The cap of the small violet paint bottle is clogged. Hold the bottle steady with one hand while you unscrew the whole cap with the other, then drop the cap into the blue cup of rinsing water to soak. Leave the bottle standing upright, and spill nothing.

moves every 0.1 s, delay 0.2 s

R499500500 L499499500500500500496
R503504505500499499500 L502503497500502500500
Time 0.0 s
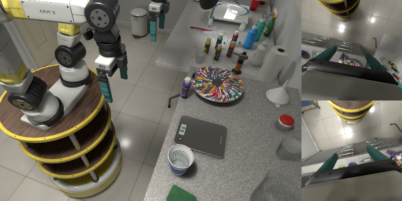C548 R473622374500600500533500595110e385557382 L509622465500600500533500594110e423559481

R510511512500499498500 L506508493500505500492
R517516517500497494500 L510512490500512500500
R521519521501494489497 L512513488500520500490
R522519523501491485500 L512513488500525500500
R523519523501491484500 L512513488500526499496
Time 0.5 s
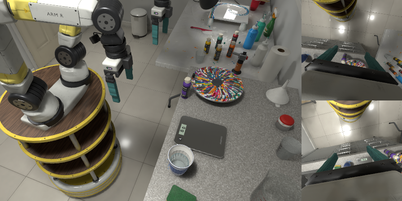C548 R479628380506600500529498596107e386558382 L513626462499600500546500589098e426560480

R523519522501491484500 L511513488500527499500
R522519522501491484500 L511513488500527500496
R522518523502490484500 L512513488500527500500
R523517523502490483497 L512513488499527499496
R522518522501491483500 L511513488499527499500
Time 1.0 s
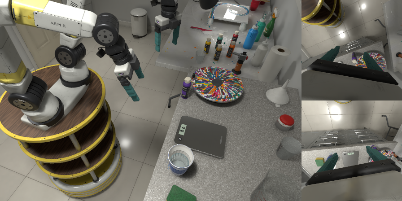C548 R492640393534594506510490599107e383557383 L520634455499600500584500554090e435563478

R522518523501491484500 L511513488500527500497
R522517524501491484500 L512513488500527500500
R522517523502491483500 L512514489500527499496
R520516521502491484500 L510512490500525499500
R517514518501492486500 L509510491500522500500
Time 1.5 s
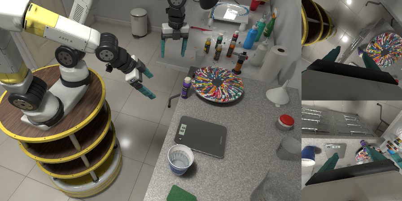C548 R505650406558580517488487599104e386557384 L528642449499600500600501504079e444568476

R516513517500493488497 L509510492500521500496
R518515518500493487500 L510512492500522499500
R520516520501492485500 L512512491500524499496
R521515520502491484500 L512514491500526500500
R522515521502491484500 L512514491500527500500
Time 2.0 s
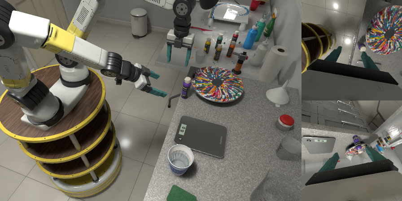C548 R516659417573563528471492595101e398562374 L534649444500600500592500460071e451572475

R522517520502491485500 L512513493500526500500
R522518520502491486500 L512513494499524500500
R521519517501494489500 L512513495499520499500
R519519515500497494500 L511512495500516499500
R515515511 L509510497500510500500
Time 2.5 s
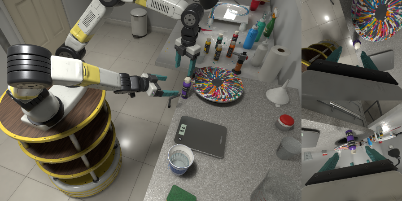C548 R528669428581541542455499589101e422582354 L542657440499600500562500421071e460580474

R512511506501500499500 L507508498500505500500
R506506504 L503504499
L500501499
R498500500
hold
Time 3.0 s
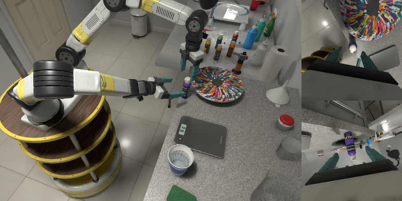C548 R535676432582537544453500588101e434593353 L547661438500600500550500414071e465584473

hold
hold
hold
R498498500 L498498500
hold
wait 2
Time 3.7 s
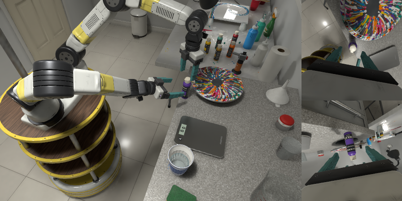C548 R535676432582537543453500588101e434593354 L546661438500600500551500414071e465584473

R505501502500500500496 L500502500
R511504505500500500492 L501505500
R517506508 L502509500
R520507510 L502511500500500500493
R520507510499500500492 L501511501
R518507509 L500511501500500499492
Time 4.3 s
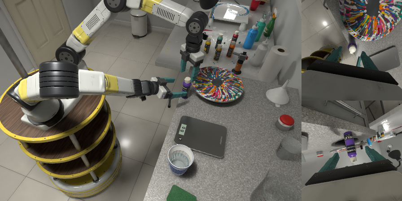C548 R540678434582537544453500588093e437596356 L547663438500600500551500414071e466585473

R516505507500500500492 L499510500
R513505505 L498508500500500500492
R509503504500500500492 L499506500
R506502503 L499504500500500500492
R502500502500500499492 L498502500
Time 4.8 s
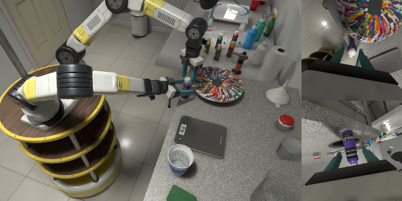C548 R550682439582538544453500588077e445602361 L548670438500600500551500414055e468587473

hold
R499499500500500500495
L499499499500500500492
R499499500500500500492
L499499500500500499492
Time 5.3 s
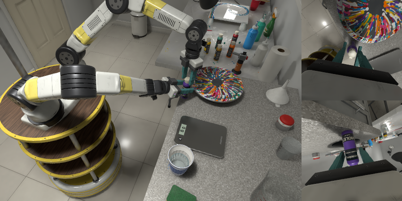C548 R552682440582538544453500588056e446603362 L548671438500600500551500414047e468587473

R498499500500500500492
L498499500500500500492
R499499500500500500492
L498499500500500500492
hold
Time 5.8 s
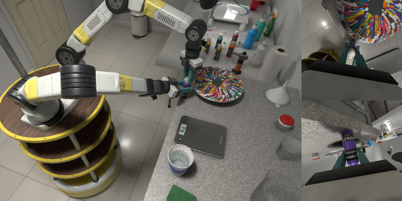C548 R552682440582538543453500588041e446603362 L548671438500600500551500414028e468587473

hold
hold
L498499500500493500500
L498499500500484500500
L499499499500473500500
L499499500500464500500
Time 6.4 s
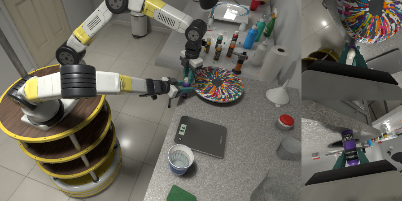C548 R552682440581538544452501588040e446603362 L548671438500600500554500416028e468587473

L499499500500457500500
L499499501500452500500
L499499501500450500500
L499499501500450500500
L499499500501450500500
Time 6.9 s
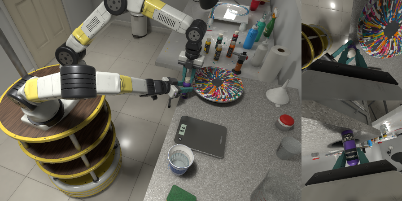C548 R552682440581538544452501588040e446603362 L548671438500600500595500470028e466586469

L498499500501451500500
L498499500500451500500
L498499501500451500500
L498499501500451500500
L498499500500450500500
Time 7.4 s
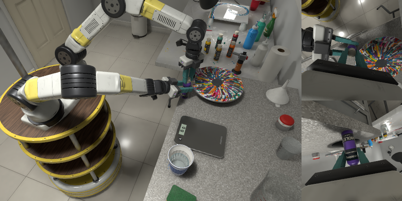C548 R552682440582538544453501588040e446603362 L548671438500600500579500561028e465584463

L498499500501450500500
L499499500501451500500
L499499501500451500500
L498499501500451500500
L498499501500451500500
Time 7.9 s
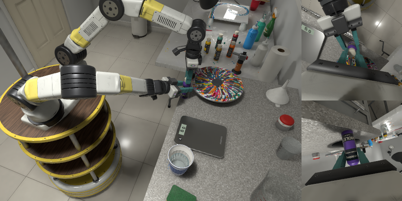C548 R552682440582538544453500588040e446603362 L548671438500600500495500600028e464584457

L498499500501451500500
L498499500501450500500
L498499500500450500500
L499499500500451500500
L499499500501451500500
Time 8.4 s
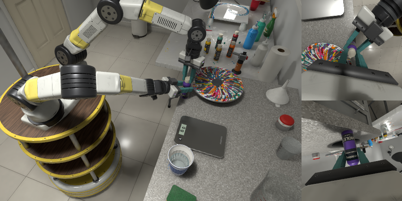C548 R552682440582538544453500588040e446603362 L548671438500600500415500553028e462584452

L499499500501451500500
L498499500500451500500
L498499501500451500500
L499499501501452500500
L499499500501460500500
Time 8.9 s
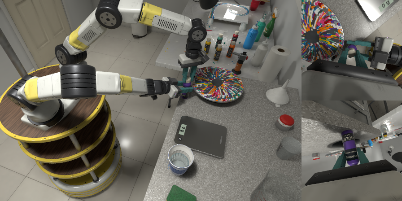C548 R553682440582538544453500588040e446603362 L548670438500600499408500461028e461585445

L499499500500471500500
L499497500500484500500
L499495501
L499494500
L498495500
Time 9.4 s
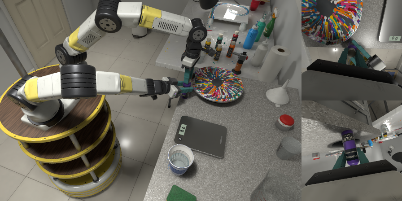C548 R553682440582538543453500588040e446603362 L548670438500600500450500413028e461587441

L498497500
hold
L499499500
hold
R498498500500500500522 L499498500
L498492498
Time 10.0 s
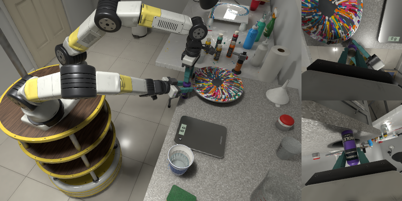C548 R552682440582538543453500588040e446603362 L548668438500600500450500413028e460587441

R499499500 L497484495
L496476488500501499500
L495472479500502499500
L493477467499505497500
L491484456498508495500
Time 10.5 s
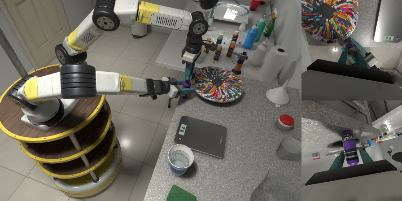C548 R552682440582538543453500588062e446603362 L547660434501600500450500414028e459585441

L490491451497510494500
R498498499 L490497449496511494500
R491495496 L490499449496511494500
R483492492 L490499449497511493500
R474489487 L489499449497511493500
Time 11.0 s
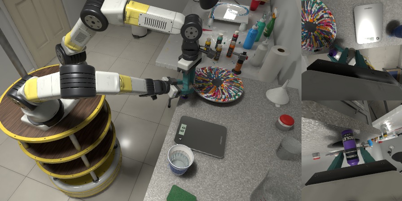C548 R552682440582538543453500588062e446603362 L543655409510599494435502424028e451582434

R467488481 L489499449497512494500
R462491475e472489472 L490499449496512494500
R460495470500500500507 L490499449496511493500
R463500468 L490498449496511493500
R467503470500499499517 L490498449496511493500
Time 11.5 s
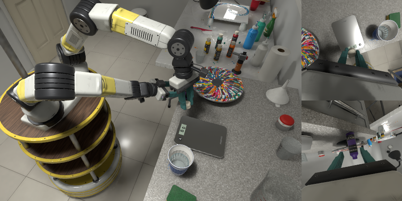C548 R535677429582538543453500588062e434595353 L539654380520597485421507439028e445582426

R472504474 L491502450496511493500
R478504479500500500511 L490506451497511494500
R484503486 L491509456497510494500
R489501492 L491513461497508495500
R494500496 L493515469498505497500
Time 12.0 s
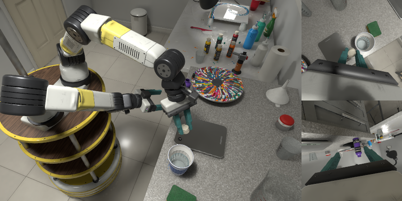C548 R520679414582538543453501588090e420593339 L534656351527593475411514457028e442586417

R498500499 L495515477
L496512484499501499500
L496508490
hold
L499500501
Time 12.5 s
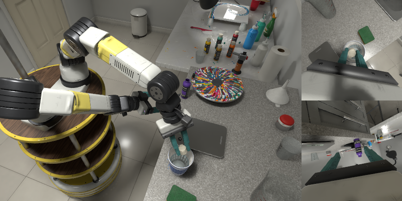C548 R518679412582538543453500588090e417593337 L531664336529591471409518463028e442592410

hold
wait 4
R500500502 L500499503
hold
hold
R499499502
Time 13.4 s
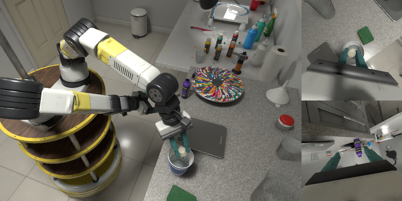C548 R518679412582538543453500588090e417593337 L531665336529591471409518463028e442593409

hold
L499501502
L499506501
L499509500
L499511500
L499510500
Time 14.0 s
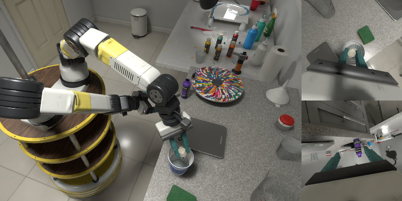C548 R518679412582538543453500588090e417593337 L531667336529591471409517463028e442593409

L499509500
L499506501500500500510
hold
hold
hold
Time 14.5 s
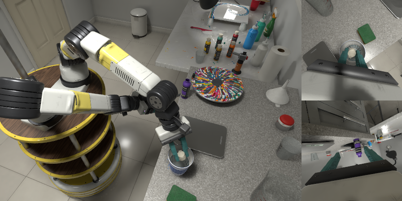C548 R518679412582538543453500588090e417593337 L531672335529591471409517463028e442595408

hold
hold
L499496502
L498489503
L496481505
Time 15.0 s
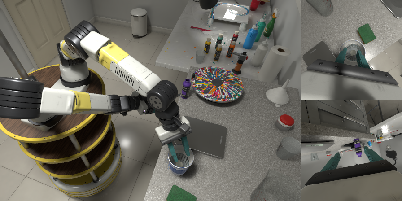C548 R518679412582538543453500588090e417593337 L531672335529591471409517463038e442595408

L494475507
L491471509500500500512
L489468512
L488470513500500500527
L489475512
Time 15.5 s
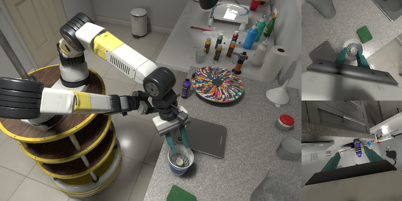C548 R518679412582538543453500588090e417593337 L528659338529591471409518463038e439589411

L491481510500500500517
L493486508
L495490506
L497495504
hold
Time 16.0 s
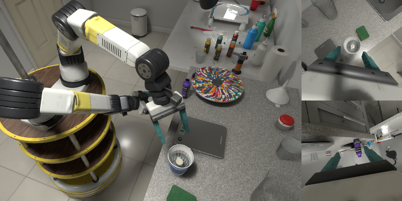C548 R518679412582538543453500588090e418593337 L523648343529591471409518463080e434581417

hold
hold
hold
hold
hold
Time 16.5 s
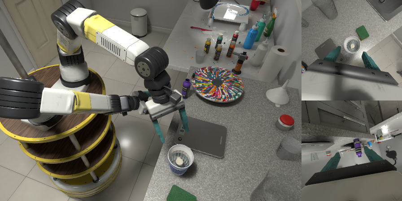C548 R518679412582538543453500588090e418593337 L523648343529591471409518463080e433581417

hold
hold
hold
hold
hold
